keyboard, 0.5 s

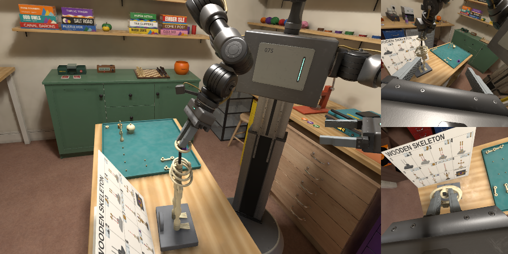R 2 352 596, -45 88 -14, -29 0 96, 19. L 384 259 538, -80 28 54, 56 0 83, 110. Base. Camera 726, 3 45 89, 100 -8 0

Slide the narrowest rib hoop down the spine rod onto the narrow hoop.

R> f30 w1 x9
